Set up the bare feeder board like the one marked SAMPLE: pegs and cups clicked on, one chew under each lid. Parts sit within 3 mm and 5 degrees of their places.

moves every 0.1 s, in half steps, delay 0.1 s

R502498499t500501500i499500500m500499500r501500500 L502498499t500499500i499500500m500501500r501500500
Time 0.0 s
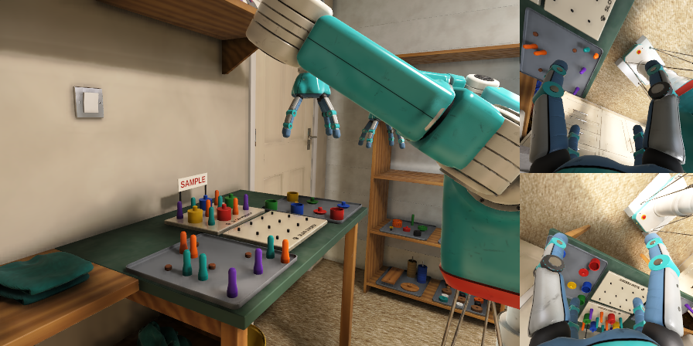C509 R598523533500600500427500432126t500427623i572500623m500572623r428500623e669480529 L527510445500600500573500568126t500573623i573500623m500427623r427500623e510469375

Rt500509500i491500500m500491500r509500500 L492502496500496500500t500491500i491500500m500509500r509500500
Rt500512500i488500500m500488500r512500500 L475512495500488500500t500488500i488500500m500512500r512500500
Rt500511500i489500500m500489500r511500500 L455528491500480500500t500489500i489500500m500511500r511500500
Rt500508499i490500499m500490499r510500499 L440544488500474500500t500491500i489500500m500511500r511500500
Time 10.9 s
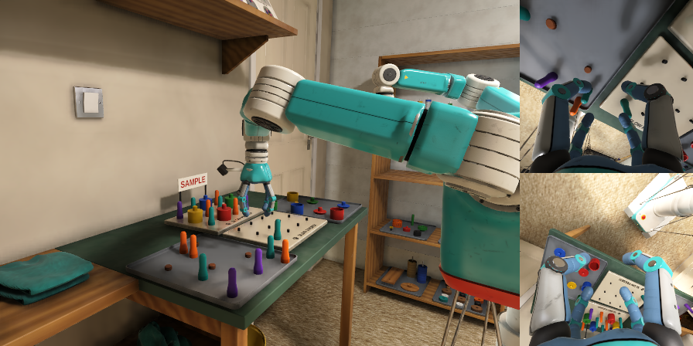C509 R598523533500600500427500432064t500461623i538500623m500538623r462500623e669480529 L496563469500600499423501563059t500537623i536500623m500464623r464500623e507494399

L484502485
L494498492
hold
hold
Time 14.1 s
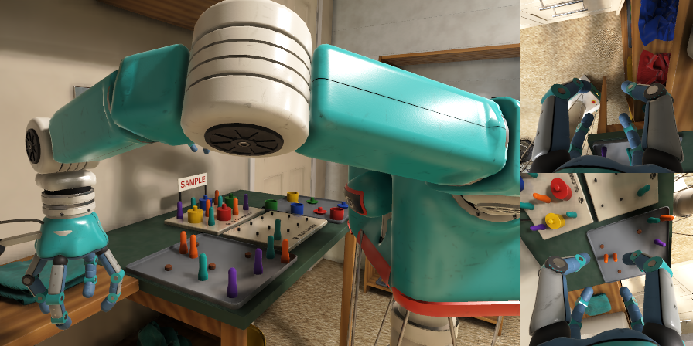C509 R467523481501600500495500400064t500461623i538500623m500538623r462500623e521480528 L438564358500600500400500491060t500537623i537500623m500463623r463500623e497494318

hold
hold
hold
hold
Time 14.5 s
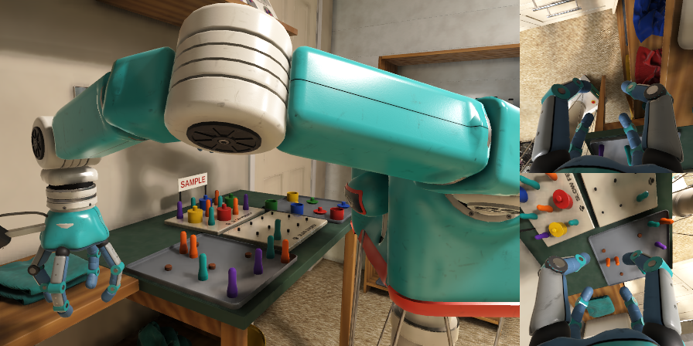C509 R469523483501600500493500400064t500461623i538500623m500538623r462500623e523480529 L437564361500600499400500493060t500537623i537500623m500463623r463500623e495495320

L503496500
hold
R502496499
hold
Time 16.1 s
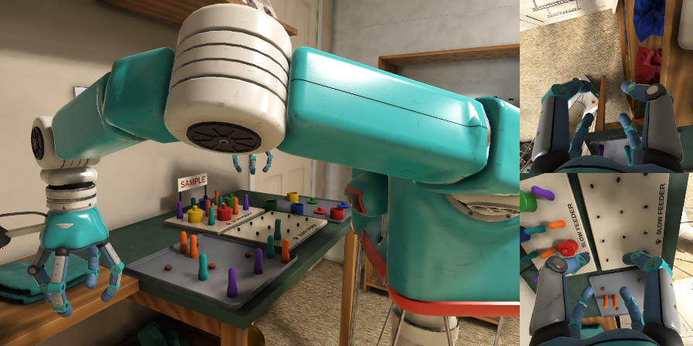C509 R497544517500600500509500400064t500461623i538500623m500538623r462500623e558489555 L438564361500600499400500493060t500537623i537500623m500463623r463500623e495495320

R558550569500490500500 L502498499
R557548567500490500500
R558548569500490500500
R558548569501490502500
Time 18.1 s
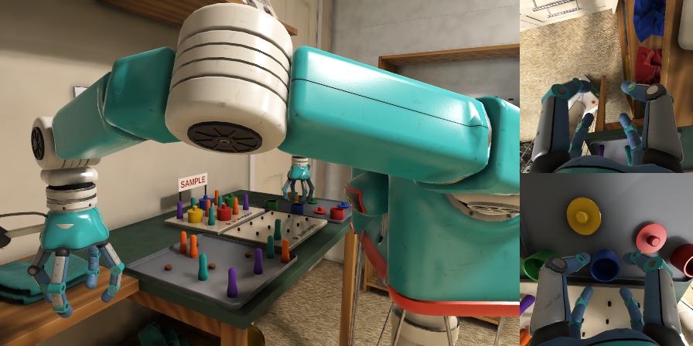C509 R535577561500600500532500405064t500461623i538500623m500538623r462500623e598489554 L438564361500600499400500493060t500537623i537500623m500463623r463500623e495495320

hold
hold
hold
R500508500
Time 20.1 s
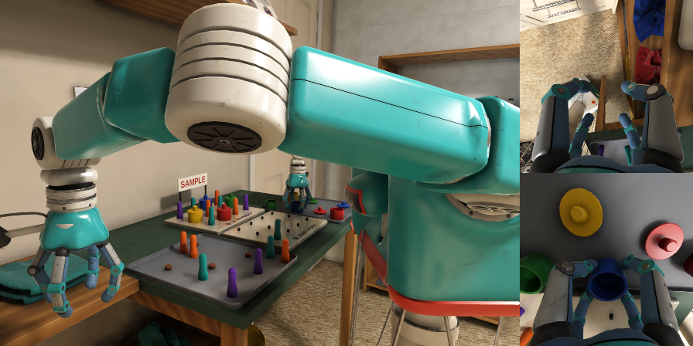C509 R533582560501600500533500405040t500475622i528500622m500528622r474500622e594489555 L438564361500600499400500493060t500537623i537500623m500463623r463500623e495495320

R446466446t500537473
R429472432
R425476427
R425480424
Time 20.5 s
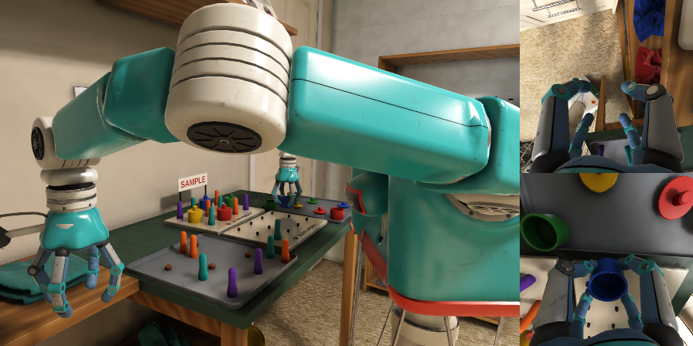C509 R520576547501600501533500405040t500475622i527500622m500528622r474500622e584491557 L438564361500600499400500493060t500537623i537500623m500463623r463500623e495495320

R425484424
R433488433498500501500
R445494444
R463502463e451504495
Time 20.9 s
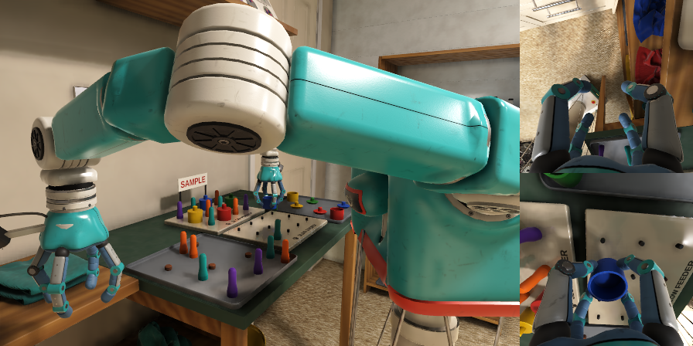C509 R506574535500600500533500405040t500475622i527500622m500528622r474500622e571494558 L437564361500600499400500493060t500537623i537500623m500463623r463500623e495495320

R479508478
R492508491
R500506497
hold
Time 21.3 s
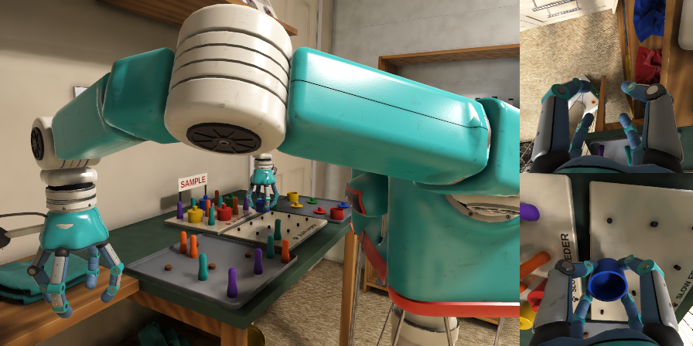C509 R502576530500600500533500405040t500475622i527500622m500528622r474500622e563495557 L438564361500600499400500493060t500537623i537500623m500463623r463500623e495495320

hold
hold
R500510503501500502500
R500522506
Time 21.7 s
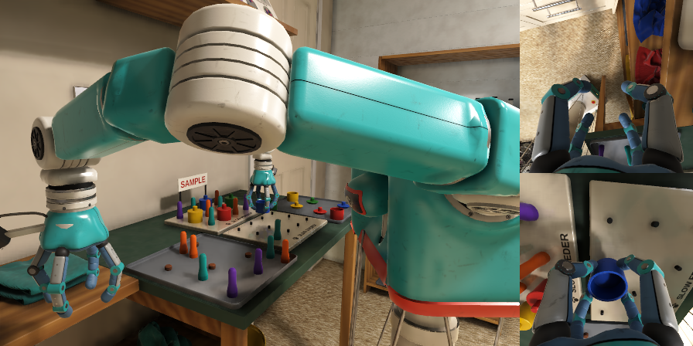C509 R502577531500600500533500405040t500475622i527500622m500528622r474500622e563495557 L438564361500600499400500493060t500537623i537500623m500463623r463500623e495495320

R501522504
R501514502
R503512500
R502514499
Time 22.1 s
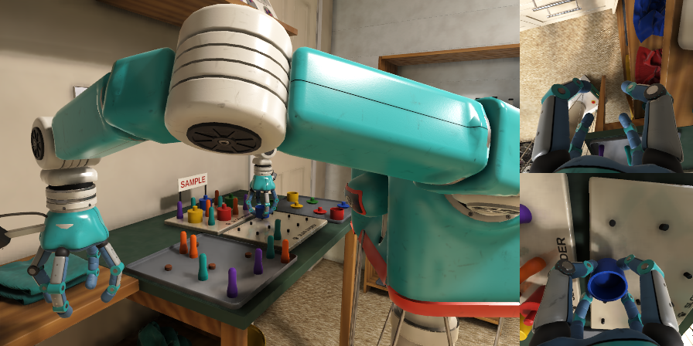C509 R502581531500600500533501405040t500475622i527500622m500528622r474500622e562496557 L438564361500600499400500493060t500537623i537500623m500463623r463500623e495495320

R502516499
R502516499
R503520500
R501528502500500500500
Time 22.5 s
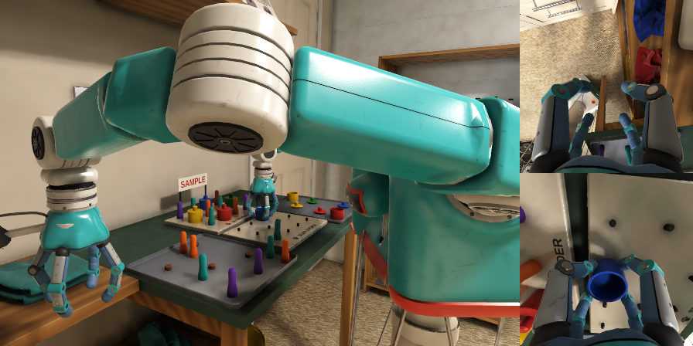C509 R502583531499600501532501405040t500475622i527500622m500528622r474500622e561497557 L438564361500600500400500493060t500537623i537500623m500463623r463500623e495495320

R501530502
R501534502i453500461m500452462r545500462
hold
hold
hold
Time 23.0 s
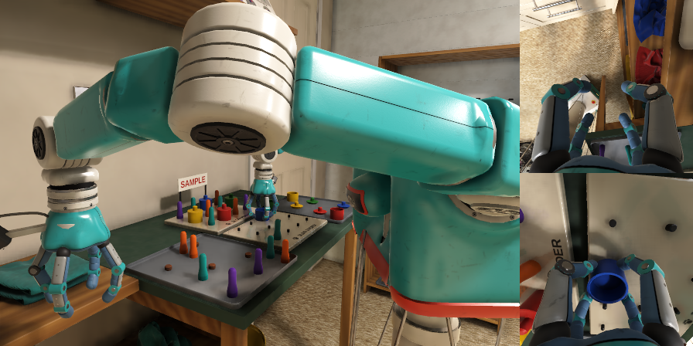C509 R502584531498600501532501405040t500475622i528500621m500528621r475500621e560497557 L438564361500600500400500493060t500537623i537500623m500463623r463500623e495495320

R501510502
R501492502
R500490500
Rm500452460r546500461
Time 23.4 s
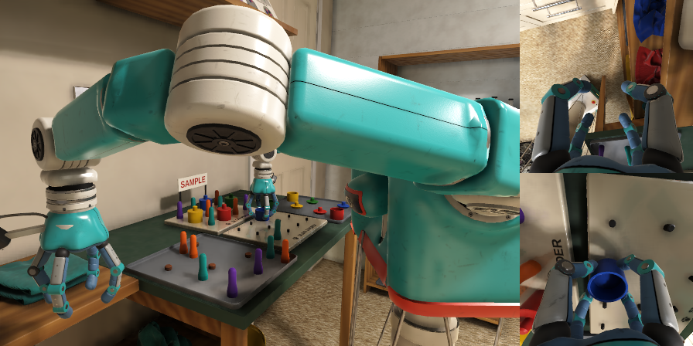C509 R502583531500600501532500405040t500475622i527500622m500528622r474500622e561497557 L437564361500600499400500493060t500537623i537500623m500463623r463500623e495495320

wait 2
Rt500530482i460500474m500459473r539500473
R500494500t500511495i484500494m500483494r516500494
Rt500499500i500500501m500500501r500500501
Rt500498500i501500500m500502500r498500500
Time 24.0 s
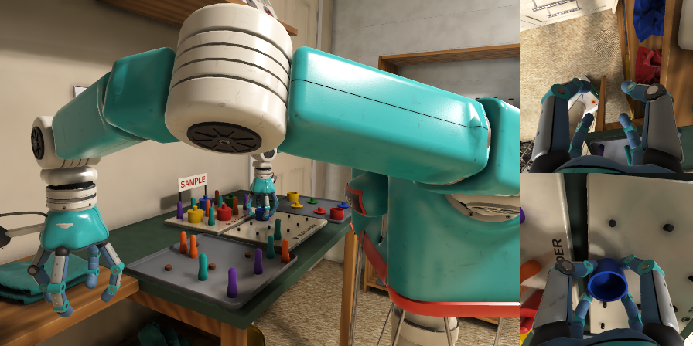C509 R502583531500600501532501405042t500474622i528500622m500529622r474500622e561497557 L438564361500600499400500493060t500537623i537500623m500463623r463500623e495495320

Rt500497500i502500500m500502500r497500500
R503492500t500501499i498500499m500499499r501500499
R503474500t500496500i503500500m500503500r496500500
R504454502t500491501i509500500m500509500r491500500
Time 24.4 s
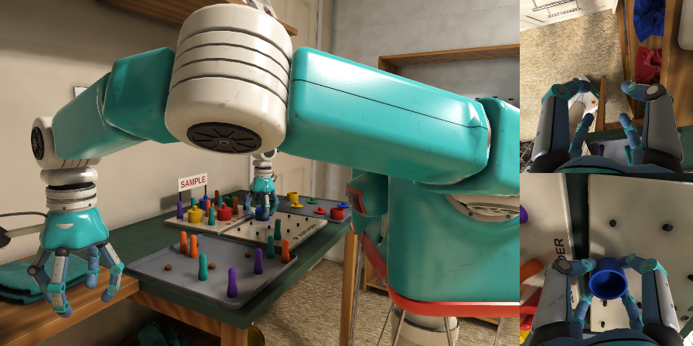C509 R502581531499600501533501405047t500472622i531500623m500532623r471500622e562496557 L438564361500600499400500493060t500537623i537500623m500463623r463500623e495495320

R510434518t500490501i511500500m500511500r490500500
R518422537i507500500m500506500
R527428563i502500500m500501500r496500500
R536442582
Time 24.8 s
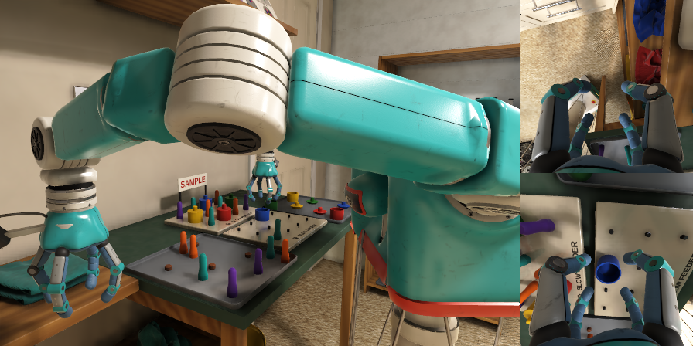C509 R505566539499600501532501405065t500462623i540500623m500540623r462500623e572492558 L438564361500600499400500493060t500537623i537500623m500463623r463500623e495495320

R542464596t500499500
R544484602
R543498603
R543508603
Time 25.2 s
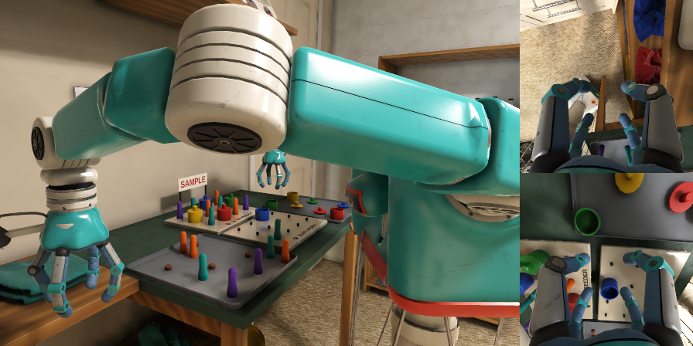C509 R514562560499600500532501405064t500462623i539500623m500539623r461500623e584491557 L438564361500600499400500493060t500537623i537500623m500463623r463500623e495495320

R544514602
R544520602
R543524600
R543526600
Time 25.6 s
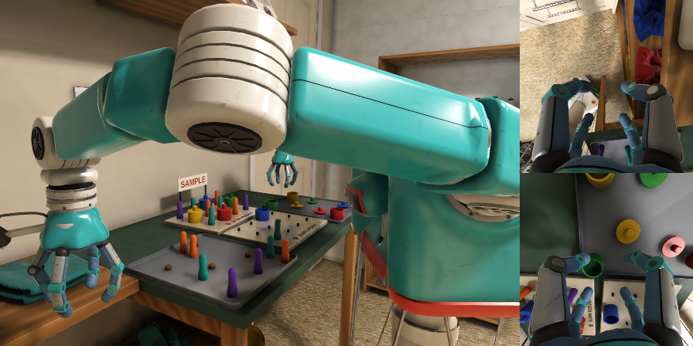C509 R523566581499600500532500405064t500461623i539500623m500539623r461500623e587490557 L438564361500600499400500493060t500537623i537500623m500463623r463500623e495495320

R542528598
R540530597
R537528587
R530522572
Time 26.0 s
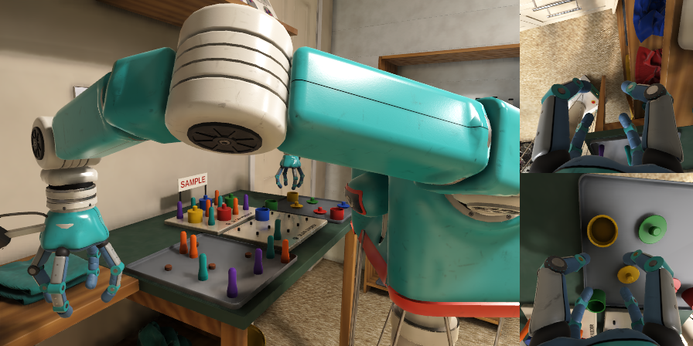C509 R531573602500600500532500405064t500461623i539500623m500539623r461500623e583493558 L438564361500600499400500493060t500537623i537500623m500463623r463500623e495495320

R521516553
R514510535
R509506516
R504504505
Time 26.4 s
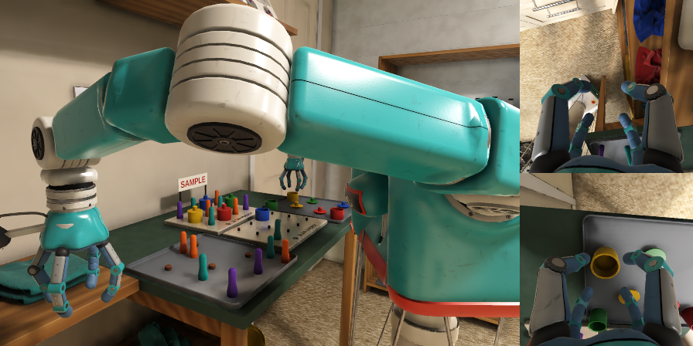C509 R535576610499600500532501405064t500461623i539500623m500539623r461500623e579495559 L438564361500600499400500493060t500537623i537500623m500463623r463500623e495495320

hold
hold
hold
R500508500499502498500
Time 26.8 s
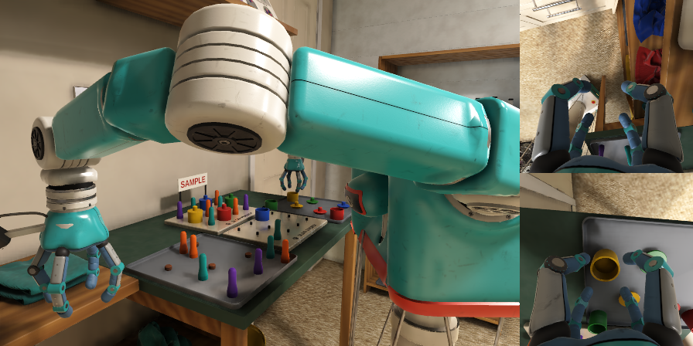C509 R535576610500600501532501405064t500461623i539500623m500539623r461500623e579495559 L438564361500600499400500493060t500537623i537500623m500463623r463500623e495495320

R498520501
R498532501
R500534500t500504500i496500500m500496500r504500500
R500528500t500505500m500495500
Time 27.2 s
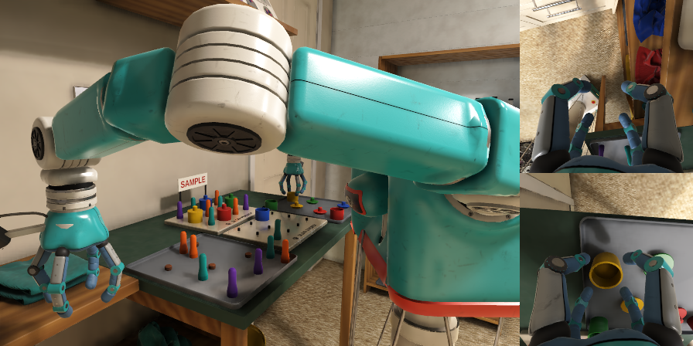C509 R534583610500600500532500405063t500462623i538500623m500538623r462500623e575498559 L438564361500600499400500493060t500537623i537500623m500463623r463500623e495495320

R500518500i495500500r504500500
R500508500t500505500i496500500m500495500r504500500
Rt500505500i496500500m500495500r504500500
Ri496500500r504500500
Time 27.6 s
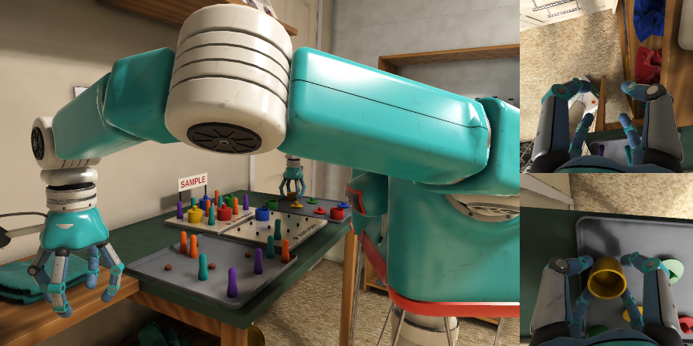C509 R534586610500600500532500405053t500467623i534500623m500533623r466500623e574499560 L438564361500600499400500493060t500537623i537500623m500463623r463500623e495495320

R502498499t500504500i496500500m500496500r504500500
Rt500504500i496500500m500496500r504500500
Rt500504500i496500500m500496500r504500500
Rt500499500i496500500m500501500r504500500
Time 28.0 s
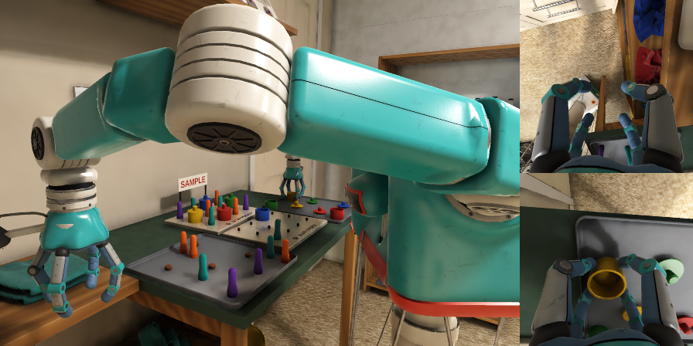C509 R534586610500600500532500405045t500472623i530500623m500530623r470500623e574499560 L438564361500600499400500493060t500537623i537500623m500463623r463500623e495495320

R503492500t500501500i499500500m500499500r500500501
R502478499t500517493i478500491m500477490r522500491
R499462490500498500500t500531483i460500474m500458474r540500474
R489460459500488500500t500538472i452500458m500451457r548500457
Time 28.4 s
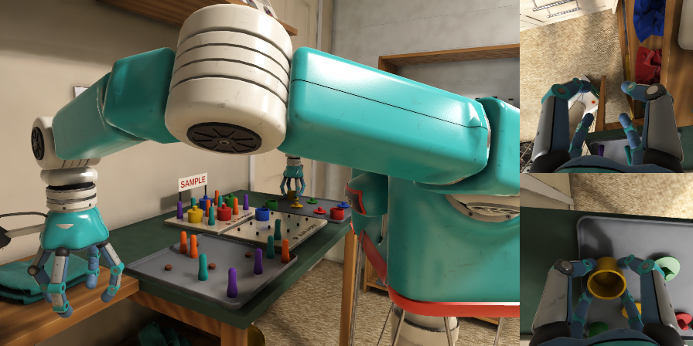C509 R534583610500600500532500405042t500473623i528500623m500528623r472500623e575498559 L438564361500600499400500493060t500537623i537500623m500463623r463500623e495495320

R479466426500480500500t500537473i453500459m500452459r547500459
R474472407500472500500t500536474i453500461r546500461
R473476400500466500500m500452460
R471478398500462500500
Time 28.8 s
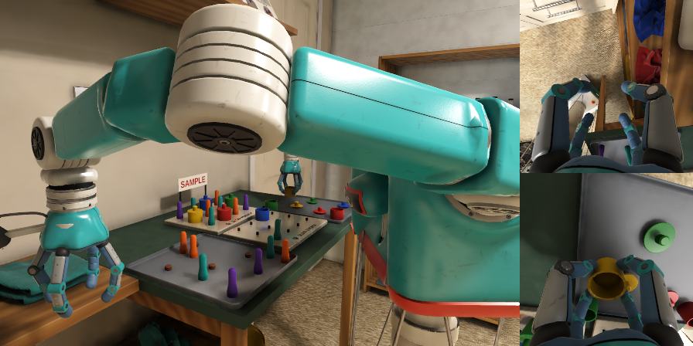C509 R529576594500600500547500412040t500475622i527500622m500528622r473500622e583493558 L438564361500600499400500493060t500537623i537500623m500463623r463500623e495495320

R471480398500462500500
R470482397500462500500
R472484396498462501500
R472484396497462500500
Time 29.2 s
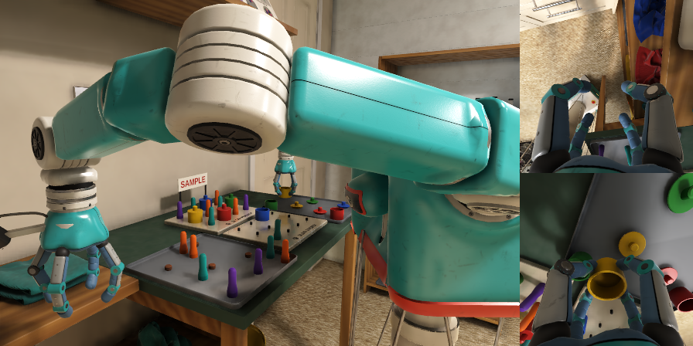C509 R522572569500600501572501431040t500475622i527500622m500528622r473500622e587490556 L438564361500600499400500493060t500537623i537500623m500463623r463500623e495495320

R472486396499464498500
R470488397500462500500
R471488398500462500500
R470488397498462501500
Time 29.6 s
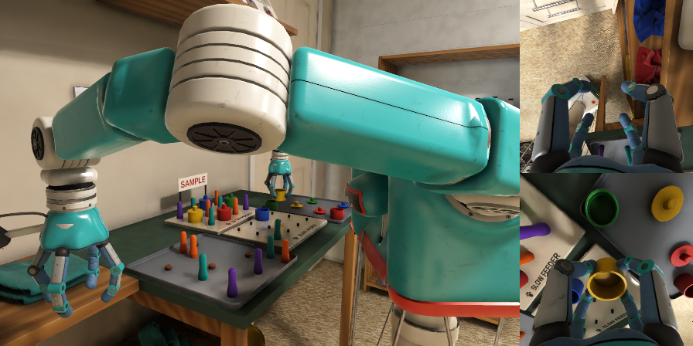C509 R516570550500600501587500451040t500475622i527500622m500528622r473500622e584490557 L438564361500600499400500493060t500537623i537500623m500463623r463500623e495495320

R470490397497464500500
R470494397500464500500
R472496396500462500500e428512498
R472496396500462500500e421508494
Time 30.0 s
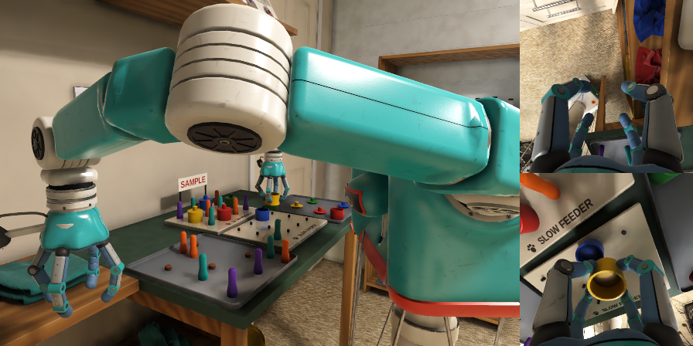C509 R509569525500600501598500480040t500475622i527500622m500528622r473500622e569494558 L438564361500600499400500493060t500537623i537500623m500463623r463500623e495495320

R472498396500462500500
R473506397500464500500
R473510400498464501500
R476516413498464501500
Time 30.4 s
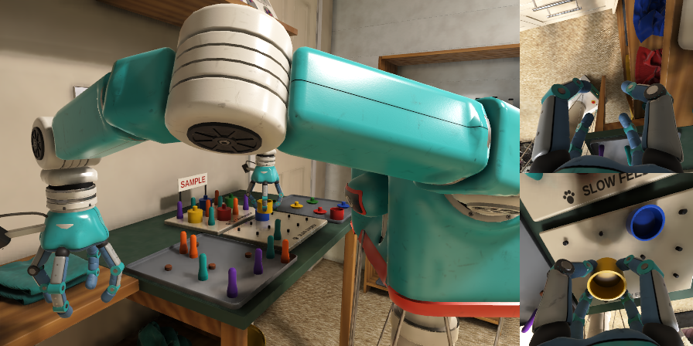C509 R502570503500600501600500507040t500475622i527500622m500528622r473500622e550497554 L438564361500600499400500493060t500537623i537500623m500463623r463500623e495495320

R482520429500464500500
R487524454500470500500
R494522474500478500500
R499516490498488501500
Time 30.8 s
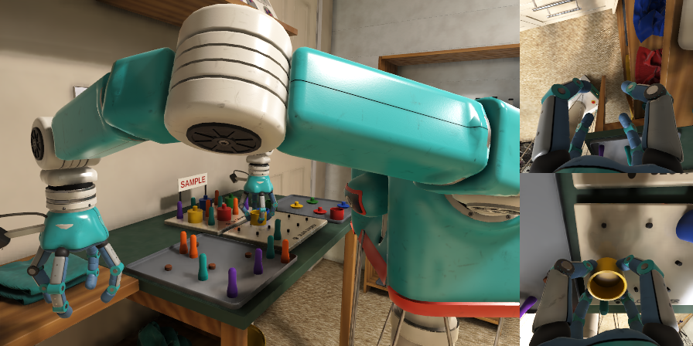C509 R499575493500600501596500528040t500475622i527500622m500528622r473500622e539501550 L437564361500600499400500493060t500537623i537500623m500463623r463500623e495495320

hold
R503500500500498500500
hold
hold
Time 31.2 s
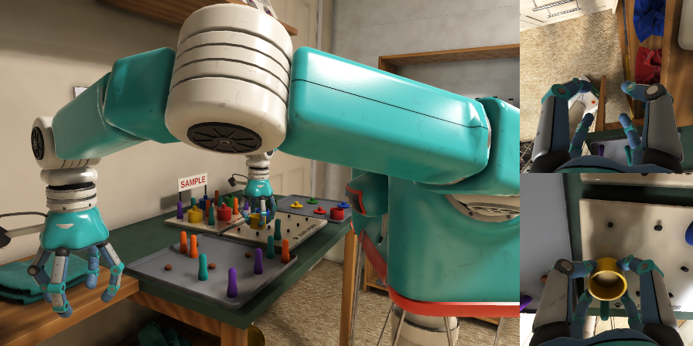C509 R499577492500600500595500532040t500475622i527500622m500528622r473500622e537503549 L438564361500600499400500493060t500537623i537500623m500463623r463500623e495495320

R501498502
hold
hold
hold
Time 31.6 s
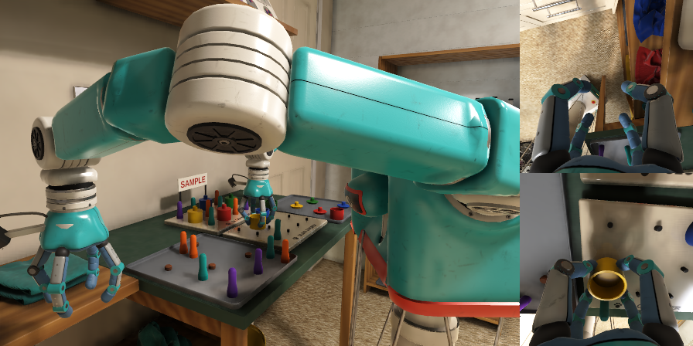C509 R499577492500600500595500532040t500475622i527500622m500528622r473500622e537503549 L438564361500600499400500493060t500537623i537500623m500463623r463500623e495495320

hold
hold
R503504500
R501512502499500498500
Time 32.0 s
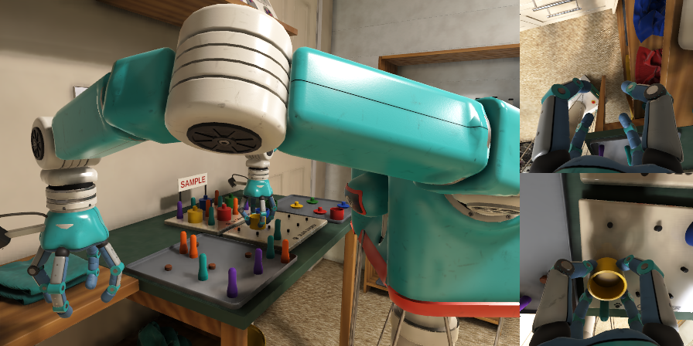C509 R499577492500600500595500532040t500475622i527500622m500528622r473500622e537503549 L438564361500600499400500493060t500537623i537500623m500463623r463500623e495495320

R501514502
R500512500
R502512499e495502497
R502514499e495502497
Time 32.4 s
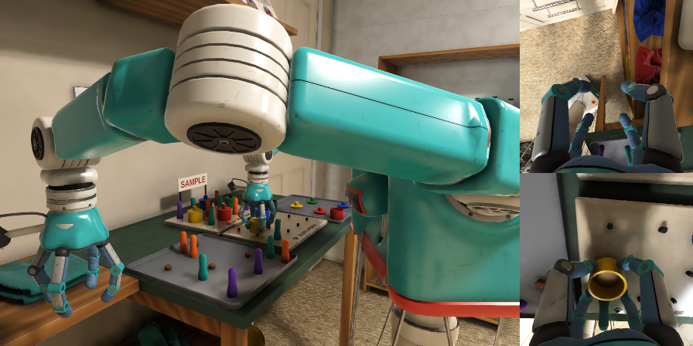C509 R499581492501600500595499532040t500475622i527500622m500528622r473500622e537504549 L438564361500600499400500493060t500537623i537500623m500463623r463500623e495495320

R502516499
R503516500
R503518500
R503526500
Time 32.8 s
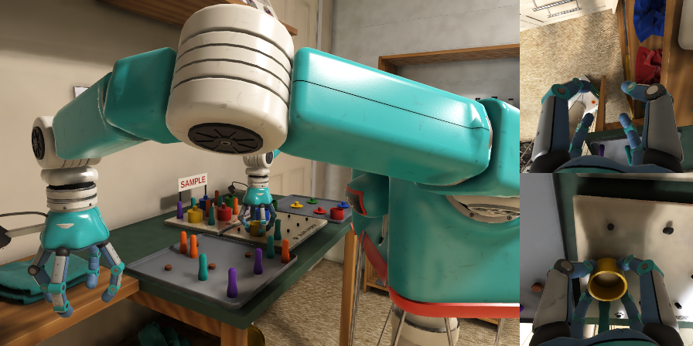C509 R499583492500600500595500532040t500475622i527500622m500528622r474500621e536505549 L438564361500600500400500493060t500537623i537500623m500463623r463500623e495495320

R503530500
R503534500
hold
hold
hold
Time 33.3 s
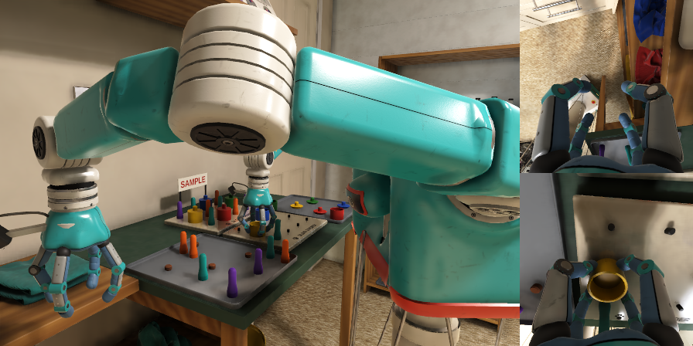C509 R498583492499600500595501532040t500475621i527500621m500528621r474500621e536505549 L438564361500600500400500493060t500537623i537500623m500463623r463500623e495495320

R503510500
R503492500
R503490500
hold
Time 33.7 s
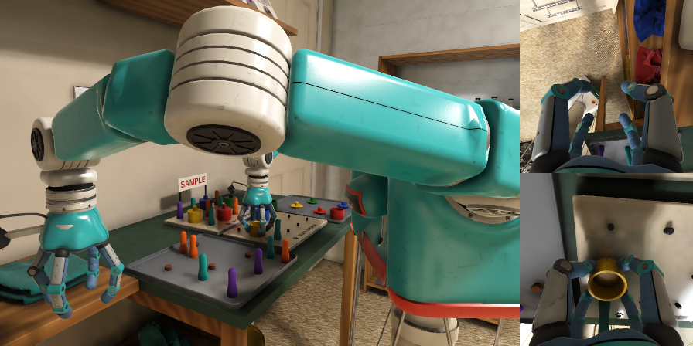C509 R498583492501600500595499532040t500475621i527500622m500528622r474500621e536505549 L437565361500600499400500493060t500537623i537500623m500463623r463500623e495495320

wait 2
R503494500t500529483i461500474m500460473r539500474
Rt500511496i484500494m500484494r516500494
Rt500499500i500500501m500500501r500500501
Rt500498500i502500500m500502500r499500500
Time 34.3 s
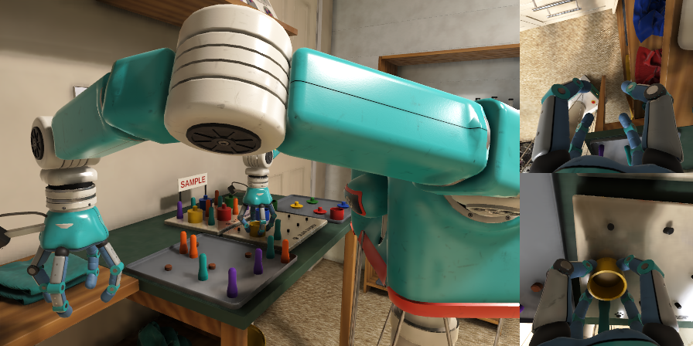C509 R499583492501600500595500532042t500473622i528500622m500528622r473500622e536505549 L438564361500600499400500493060t500537623i537500623m500463623r463500623e495495320

Rt500497500i502500500m500503500r498500500
R503492500t500501499i499500499m500499499r501500499
R503476500t500497500i504500500m500504500r496500500
R503458503t500492500i509500500m500507500r491500500
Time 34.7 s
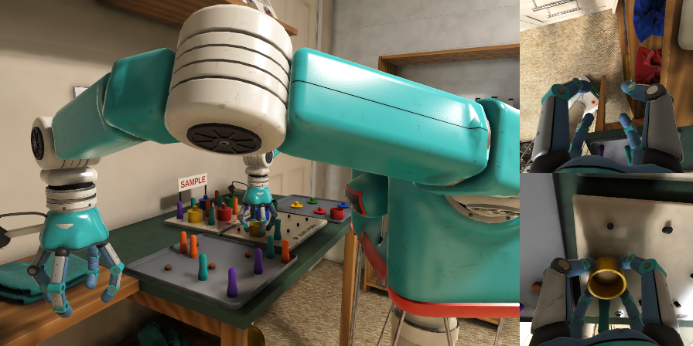C509 R499581492501600500595499532047t500471622i530500622m500530622r471500622e537504549 L438564361500600499400500493060t500537623i537500623m500463623r463500623e495495320

R504440523t500490501i510500501m500508501r490500501
R506434545t500493501i506500501r493500501
R510444570t500497501
R513460589
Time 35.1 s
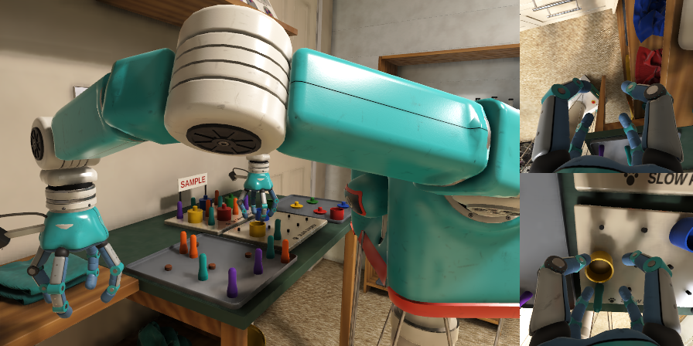C509 R499571497500600500595500532062t500462623i538500623m500537623r462500623e543499552 L438564361500600499400500493060t500537623i537500623m500463623r463500623e495495320

R514478601
R516490602
R516500602
R514504603
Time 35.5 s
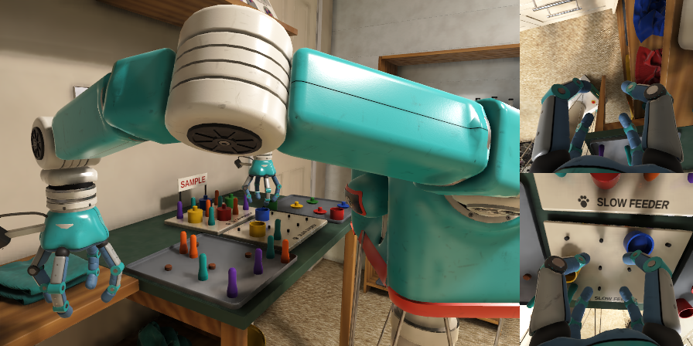C509 R502566520500600500595500532064t500461623i539500623m500538623r461500623e564495557 L438564361500600499400500493060t500537623i537500623m500463623r463500623e495495320

R514508603
R513512602
R514516601
R514518601
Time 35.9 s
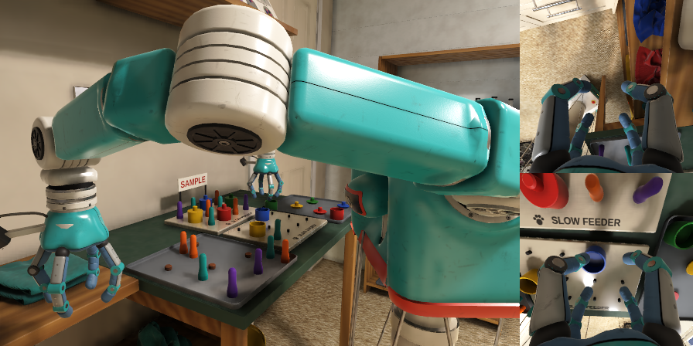C509 R505568542501600499595500532064t500461623i539500623m500538623r461500623e573494558 L438564361500600499400500493060t500537623i537500623m500463623r463500623e495495320

R514520601501500502500
R513520599
R513518586
R511516572
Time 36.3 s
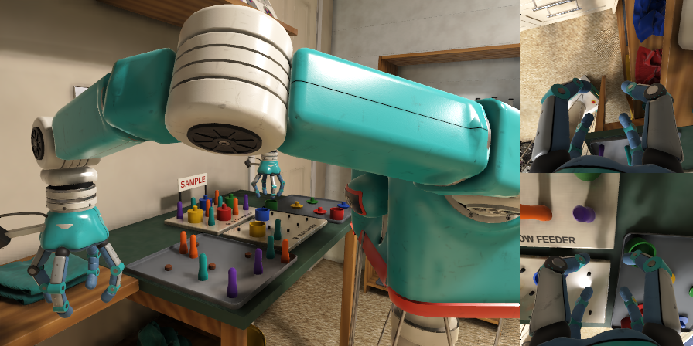C509 R508573563500600500595500532064t500461623i539500623m500538623r461500623e576494558 L438564361500600499400500493060t500537623i537500623m500463623r463500623e495495320

R508512553
R504508536
R503506516
hold
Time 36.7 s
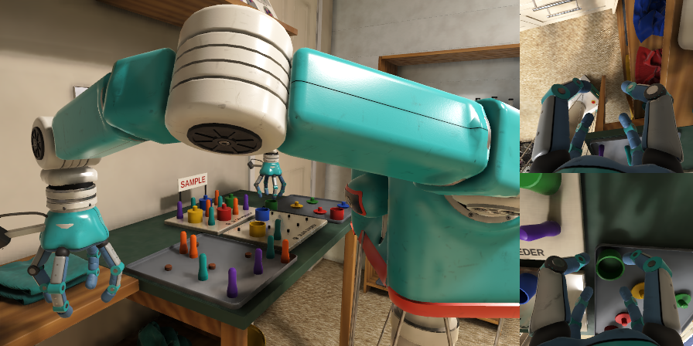C509 R509576573500600500595500532064t500461623i539500623m500538623r461500623e575495559 L438564361500600499400500493060t500537623i537500623m500463623r463500623e495495320

R502500499
hold
hold
hold
R504506499
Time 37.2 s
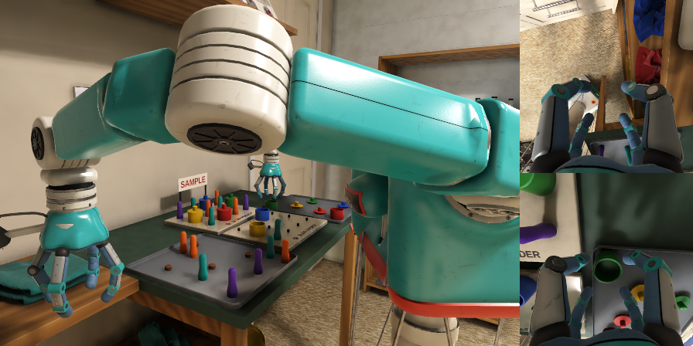C509 R509577573500600500595500532064t500461623i539500623m500538623r461500623e575495559 L438564361500600499400500493060t500537623i537500623m500463623r463500623e495495320

R507518499
R507530499
R506534500t500504500i495500500m500496500r504500500
R503528500t500505500m500495500r505500500e487502500
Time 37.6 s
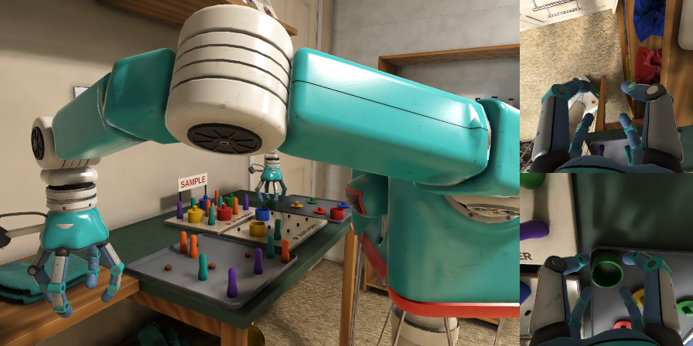C509 R510582573500600500595500532064t500461623i539500623m500538623r461500623e574496559 L438564361500600499400500493060t500537623i537500623m500463623r463500623e495495320

R500518500t500505500i494500500m500495500r505500500
R499506498t500505500i494500500m500495500r505500500
R503502500t500505500i494500500m500495500r506500500
Rt500505500i494500500m500495500
